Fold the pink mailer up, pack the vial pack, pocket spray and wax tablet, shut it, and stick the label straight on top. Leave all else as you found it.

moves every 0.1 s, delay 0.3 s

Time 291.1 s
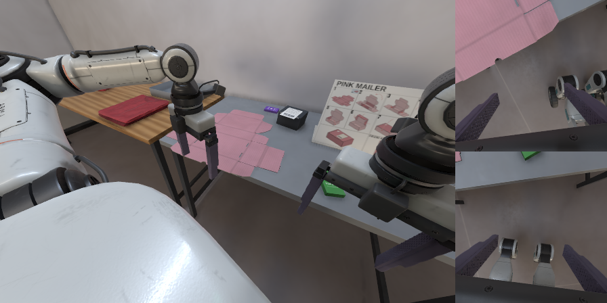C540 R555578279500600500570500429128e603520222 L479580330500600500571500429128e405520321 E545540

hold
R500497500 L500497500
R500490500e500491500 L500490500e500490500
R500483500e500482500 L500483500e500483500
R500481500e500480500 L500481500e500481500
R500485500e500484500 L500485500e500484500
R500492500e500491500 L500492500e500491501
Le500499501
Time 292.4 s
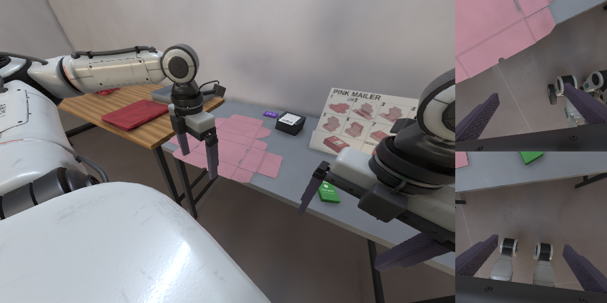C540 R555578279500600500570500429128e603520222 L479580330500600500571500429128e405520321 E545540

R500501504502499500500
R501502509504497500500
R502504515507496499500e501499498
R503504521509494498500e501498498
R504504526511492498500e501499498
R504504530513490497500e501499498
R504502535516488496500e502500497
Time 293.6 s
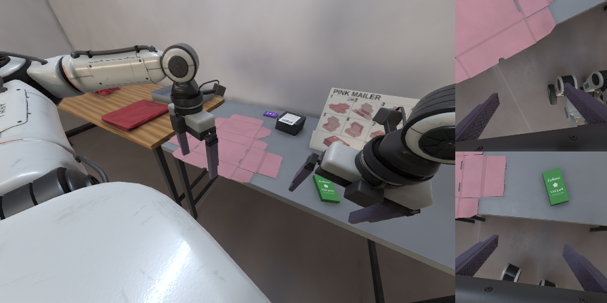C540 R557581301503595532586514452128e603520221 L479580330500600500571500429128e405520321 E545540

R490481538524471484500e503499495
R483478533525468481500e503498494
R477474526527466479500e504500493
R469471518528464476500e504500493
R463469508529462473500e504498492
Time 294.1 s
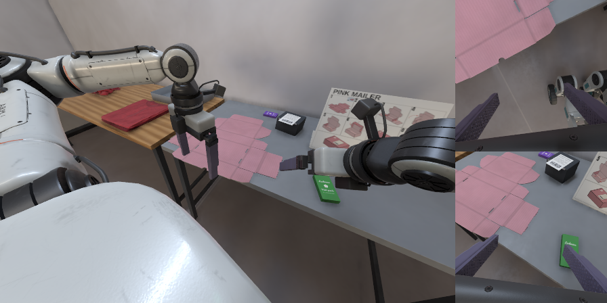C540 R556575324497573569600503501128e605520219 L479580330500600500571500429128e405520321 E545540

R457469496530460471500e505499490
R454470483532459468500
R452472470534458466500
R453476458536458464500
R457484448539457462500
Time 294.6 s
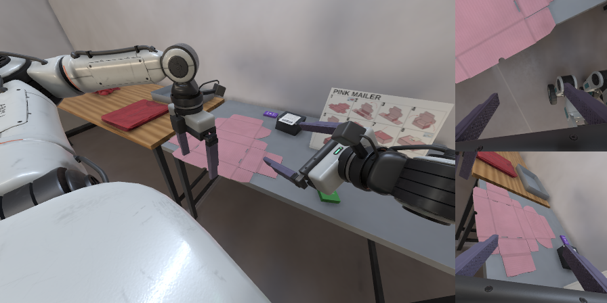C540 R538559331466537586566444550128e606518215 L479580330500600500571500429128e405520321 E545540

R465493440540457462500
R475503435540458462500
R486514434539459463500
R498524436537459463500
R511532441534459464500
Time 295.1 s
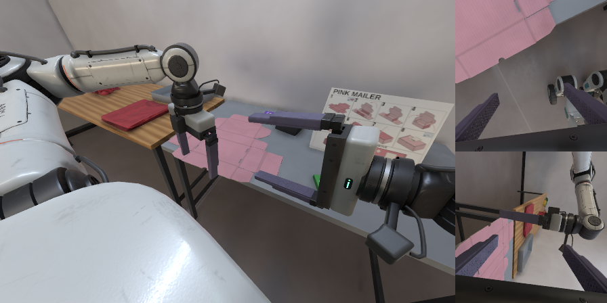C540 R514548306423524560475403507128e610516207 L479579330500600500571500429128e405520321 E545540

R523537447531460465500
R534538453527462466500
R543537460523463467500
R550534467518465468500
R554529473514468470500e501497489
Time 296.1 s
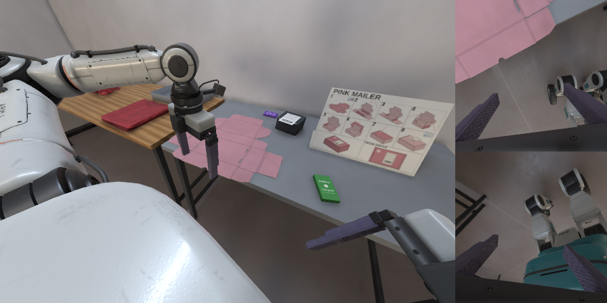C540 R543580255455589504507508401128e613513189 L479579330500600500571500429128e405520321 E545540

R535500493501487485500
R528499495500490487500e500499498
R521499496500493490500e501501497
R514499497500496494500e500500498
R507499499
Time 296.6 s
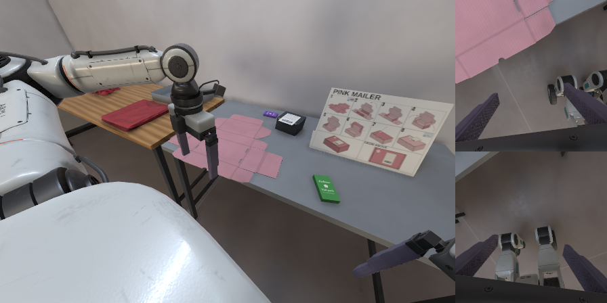C540 R568584249490599501543505410128e614512184 L479580330500600500571500429128e405520321 E545540

R502499500500500499500
R500500500
hold
hold
hold
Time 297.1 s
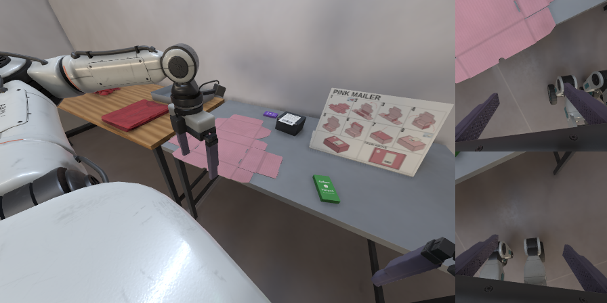C540 R575584248500600500550500413128e614512183 L479580330500600500571500429128e405520321 E545540

L502501502501501499500
L505502504502502498500
L508502507502503496500e499500499
L512503511504505494500e500501499
L516504514506507493500e499504500
L520504517507509492500e499506501
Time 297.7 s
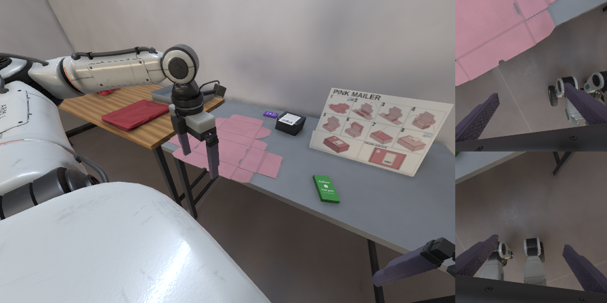C540 R575584248500600500550500413128e614512183 L480580331502600501569500428128e405521321 E545540

L524503520509511490500e499505500
L527502523511513489500e498507500
L530499525513515488500e499510501
L533497527515517488500e497510501
L535494528518519488500e497511501
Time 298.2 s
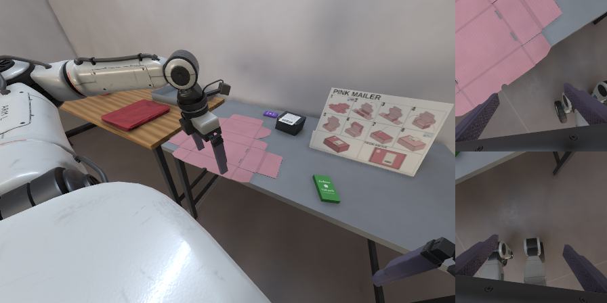C540 R575583248500600500550500413128e614512183 L489582339516598511558500418128e404522321 E545540

L537490527521521487500e498511500
L540485525524523487500e499513501
L541481522527524488500
L542477518530525489500
L542472511534527489500e501512502
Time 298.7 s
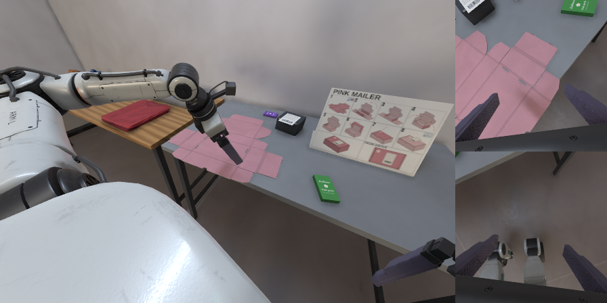C540 R575584248500600500550500413128e614512183 L509579355547582531525521405128e403528322 E545540

L541469505538529490500e500509501
L541465497543530491500
L538466489548530492500
L534467481552529493500e505516505
L530471473554527494500e507518505
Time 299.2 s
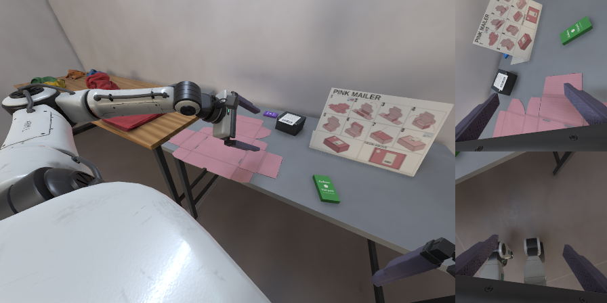C540 R575584248500600500550500413128e614512183 L529567362576551539492568427128e404534323 E545540

L527475465555525494500
L523481456556525493500
L519484448557525491500
L515486441558525488500
L511488437557525486500e517516509
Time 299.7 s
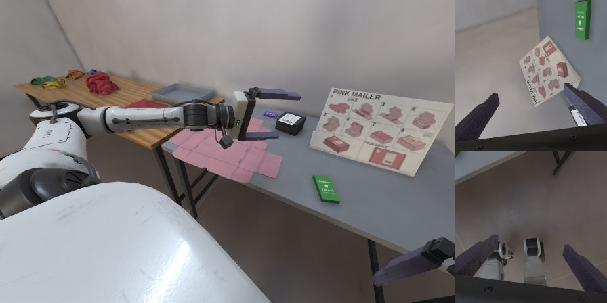C540 R575583248500600500550500413128e614512183 L547551350597509520486596525128e407544325 E545540

L505492439553525486500e520508511
L500499444549524487500e521502512
L496510449546524488500e521499512
L493519456545524490500e522496512
L490529464545524491500e523492512
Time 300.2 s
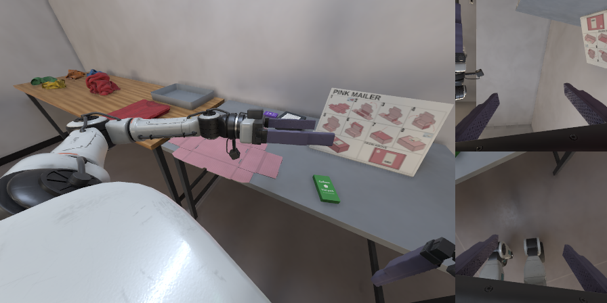C540 R575584248500600500550500413128e614512183 L555544318595491470532520593128e416553330 E545540

L487536473543524493500e523490511
L484541484542524495500e522488510
L483543496540524497500e521487509
L482542507538523500500e520485508
L481540516537522502500e518483507
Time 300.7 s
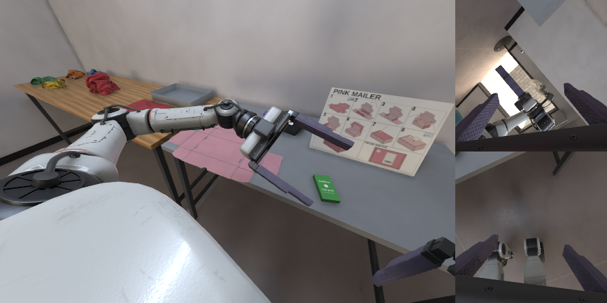C540 R575583248500600500550500413128e614512183 L550556295571519433564442550128e428550336 E545540

L481536525535521503500e518482506
L481529532532520504500e517480505
L480523537529518506500e514481504
L481517540527515507500e513482502
L482511541525514508500e510481501
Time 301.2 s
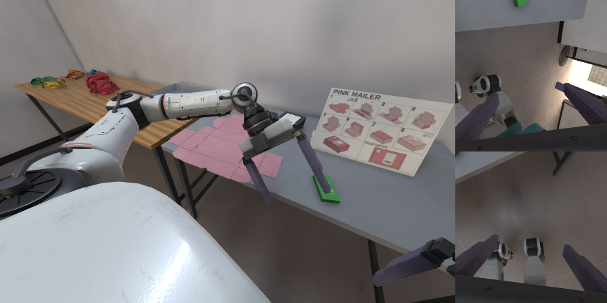C540 R575583248500600500550500413128e614512183 L540578300541568439568433471128e438542340 E545540

L483505540523512508500e510484501
L484500537520510508500e507484500
L485498533517508508500e508486500
L487496530514506507500e505488499
L489494525512505506500
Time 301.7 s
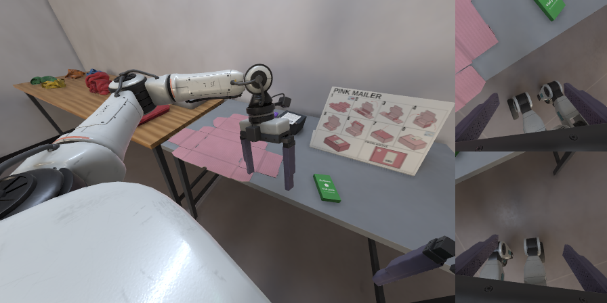C540 R575583248500600500550500413128e613512183 L530586322516595472559468425128e444532342 E545540

L491494519509504505500
L494495514507503504500
L496497509504501503500
L498499504502500501500
hold
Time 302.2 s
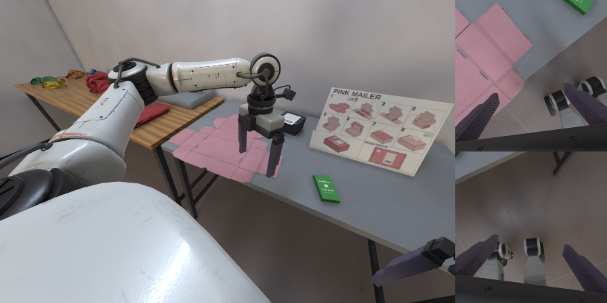C540 R575583248500600500550500413128e614512183 L523584338502600496551495414128e447525341 E545540

hold
hold
E490500
E466500
E433501
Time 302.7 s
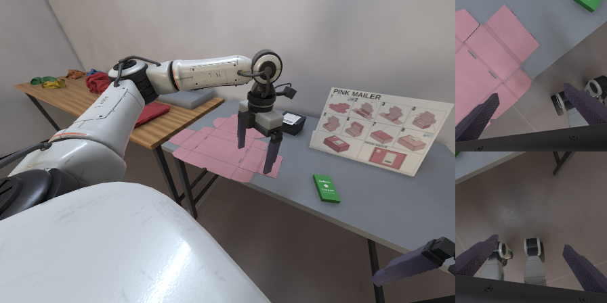C540 R575583248500600500550500413128e614512183 L522583340500600500550500414128e447525341 E545540

E402501
E382501
E378501
E391501
E419501
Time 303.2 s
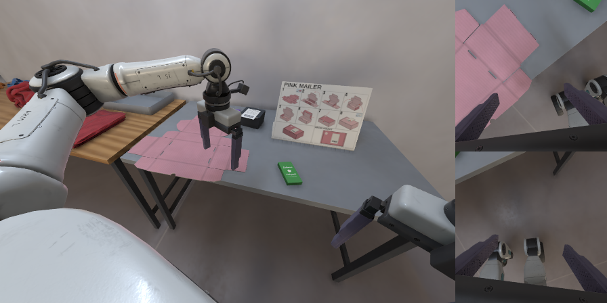C540 R565583269500600500573500432128e621512218 L487583341500600500574500432128e415525320 E528540

hold
hold
hold
hold
hold
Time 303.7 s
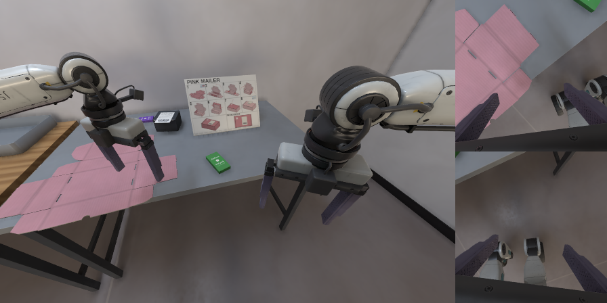C540 R538583293500600500596500473128e611512274 L435583321500600500597500474128e382525270 E501540

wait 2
B500500501
B500500506
B500500513
B500500521
R499500500 B500500528
L499500499 B500500536
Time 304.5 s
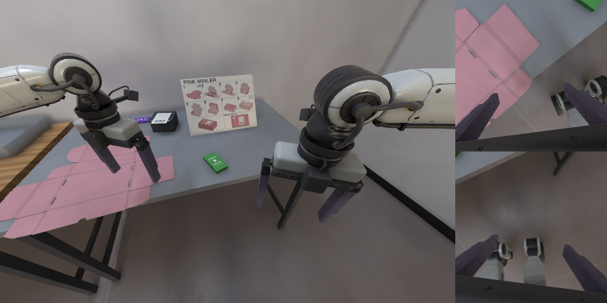C540 R537583294500600500597500475128e610512276 L434583321500600500597500475128e381525268 E500540

B500500543
B500500549
B500500555
B500500560
R499500500 B500500565
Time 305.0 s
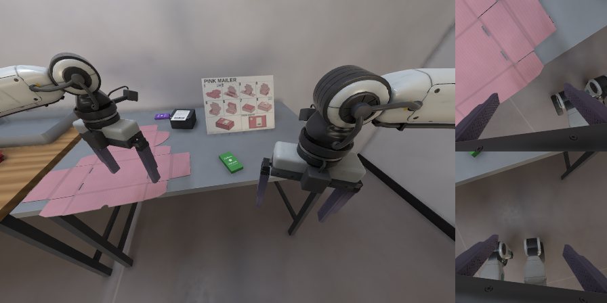C540 R537583294500600500597500475128e610512276 L434583320500600500597500475128e381525268 E500540

B500500570
B500500574
L499500500 B500500577
B500500579
B500500580
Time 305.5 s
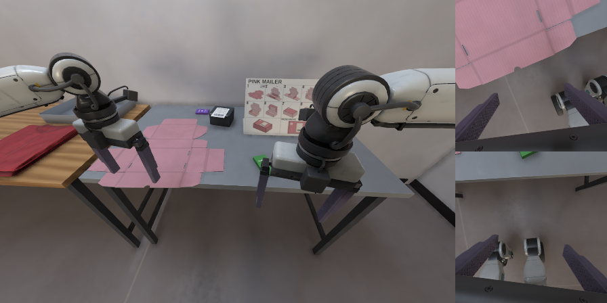C540 R537583294500600500597500475128e610512276 L434583320500600500597500475128e381525268 E500540

L500500499 B500500581
B500500582
B500500582
B500500580
B500500578
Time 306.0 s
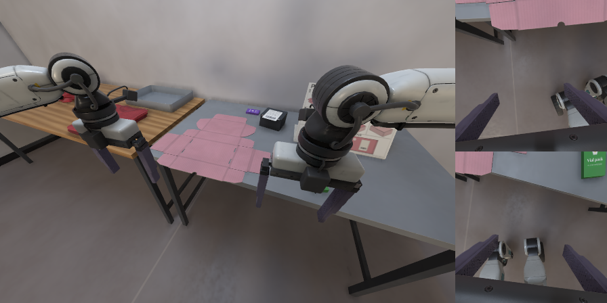C540 R537583294500600500597500475128e610512276 L434583320500600500597500475128e381525268 E500540

B500500575
B500500572
B500500568
B500500563
B500500558
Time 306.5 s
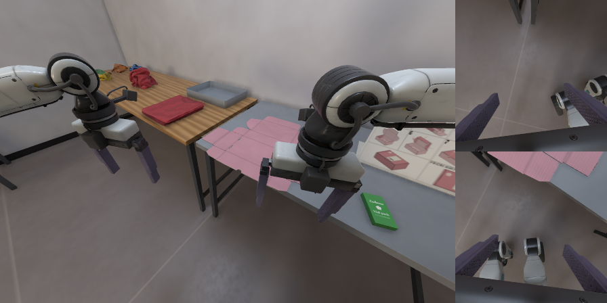C540 R537583294500600500597500475128e608512279 L434583320500600500597500475128e379525264 E500540

L501500501 B500500552
B500500546
B500500540
R501500500 B500500533
B500500525
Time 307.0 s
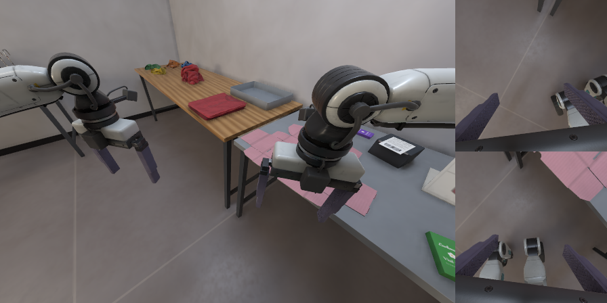C540 R537583294500600500597500475128e610512276 L434583320500600500597500475128e381525268 E500540

L501500500 B500500517
R501500500 B500500510
B501500502
B505500491
R500500500 B510500479
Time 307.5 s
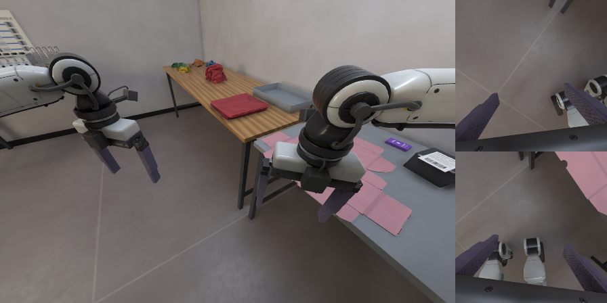C540 R537583294500600500597500475128e610512276 L434583320500600500597500475128e381525268 E500540

L501501501 B516500468
L501500501 B522499457
L501500501 B528498447
B532498439
R501500500 L501500501 B535498433
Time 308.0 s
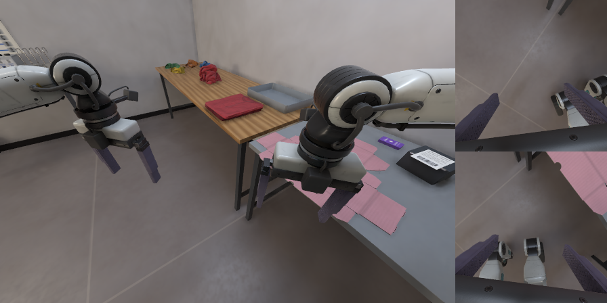C540 R537583294500600500597500475128e611512276 L434583320500600500597500475128e381525268 E500540

L501500501500501500500 B536498428
R501500500 B538497425
B539497424
B538497425
B536498429
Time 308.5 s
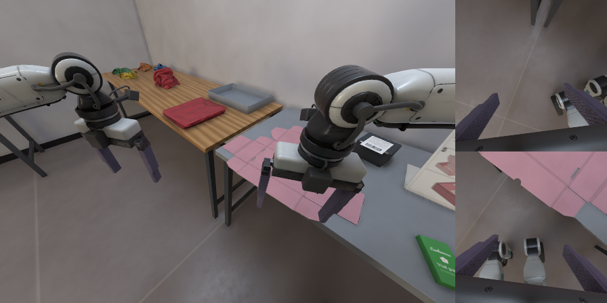C540 R538583293500600500597500475128e611512276 L435583321500600500597500475128e381525268 E500540

B533498434
B530498440
L499500499 B526499448
B521499458
B516499470
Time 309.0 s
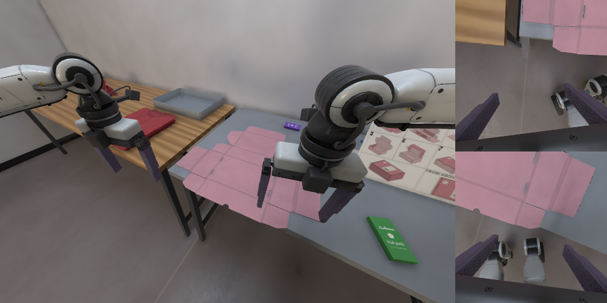C540 R538583293500600500597500475128e611512275 L435583321500600500597500474128e381525269 E500540

R499500500 B510500481
R499500500
L499500499500499500500
hold
L500500500
